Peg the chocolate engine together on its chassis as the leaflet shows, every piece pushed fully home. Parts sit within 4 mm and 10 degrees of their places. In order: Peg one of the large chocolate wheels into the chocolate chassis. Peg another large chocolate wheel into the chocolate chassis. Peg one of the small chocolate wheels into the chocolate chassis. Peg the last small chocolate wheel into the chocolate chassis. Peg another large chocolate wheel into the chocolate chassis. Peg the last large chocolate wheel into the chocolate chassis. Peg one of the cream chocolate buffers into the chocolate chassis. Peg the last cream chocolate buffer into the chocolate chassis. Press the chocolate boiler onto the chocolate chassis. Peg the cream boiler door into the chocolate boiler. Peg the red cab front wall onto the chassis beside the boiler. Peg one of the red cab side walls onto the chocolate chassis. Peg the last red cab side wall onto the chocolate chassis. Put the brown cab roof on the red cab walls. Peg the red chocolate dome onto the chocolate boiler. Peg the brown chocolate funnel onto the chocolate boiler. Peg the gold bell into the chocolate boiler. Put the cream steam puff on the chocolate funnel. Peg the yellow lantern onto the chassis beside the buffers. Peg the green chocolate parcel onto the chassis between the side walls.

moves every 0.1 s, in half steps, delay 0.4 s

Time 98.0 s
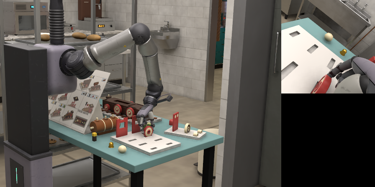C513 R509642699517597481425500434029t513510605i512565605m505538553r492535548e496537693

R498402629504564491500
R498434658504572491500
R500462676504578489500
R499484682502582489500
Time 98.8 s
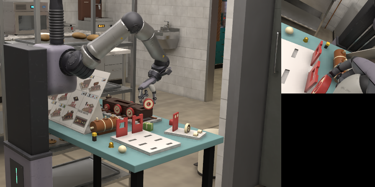C513 R509616728514596475402509482029t512510605i512565605m505538553r491536547e491528703

R499516684498578488500
R499544666496572491500t499513498
R498576639496564493500
R496600591497550495500
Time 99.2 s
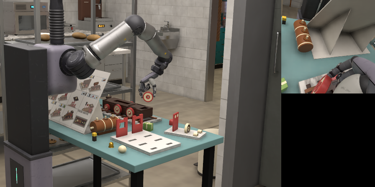C513 R510616757508595469405517527029t512510605i512565605m505538553r491536547e492533720

R497610546499536494500
R499598513
R499576496
R499546494t502512499i502488499
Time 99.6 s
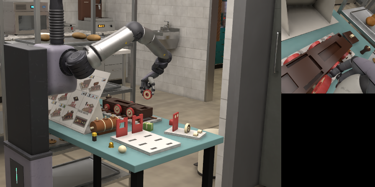C513 R510625784499593464425523562029t511510604i512565605m505538553r491536547e491544735

hold
hold
R496502499
hold
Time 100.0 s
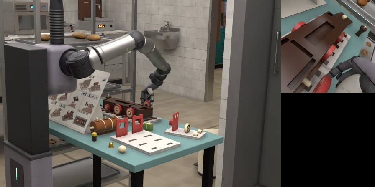C513 R510638785497593464431524568029t511510604i512565605m505538553r491536547e493551738

hold
R498498500498502500500
R496498501498504502500
R494500499
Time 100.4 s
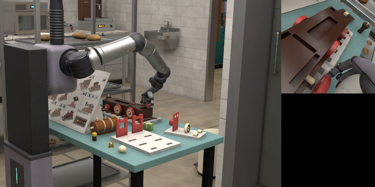C513 R510640785497593464431524569029t512510604i513565606m505538553r491536547e493551738

R491500496
R491498494
R490498492
R488498490
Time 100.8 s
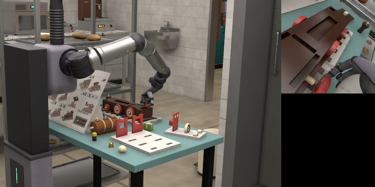C513 R510640785496593464432524569029t512510604i513565606m505538553r491536547e493552738

R488498490
R490498492
R493498495
hold
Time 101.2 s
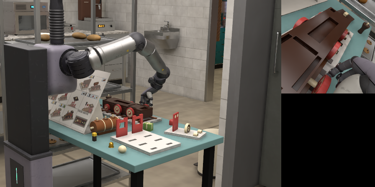C513 R508640784496593464432524570029t512510604i513565606m505538553r491536547e494551737

hold
hold
hold
Rt502513499i501488498
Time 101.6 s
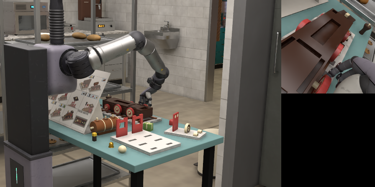C513 R507640783496593464432524570029t512510604i513565606m505538553r491536547e493549736

hold
hold
hold
hold
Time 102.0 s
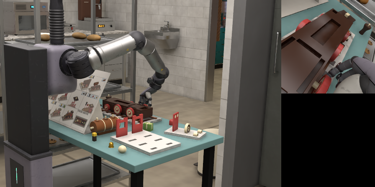C513 R507640783496593464432524570029t512510604i513565606m505538553r491536547e493549736

hold
hold
hold
hold
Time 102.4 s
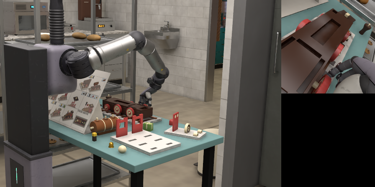C513 R507640783496593464432524570029t512510605i513565605m505538553r491536547e494549736

hold
hold
hold
hold
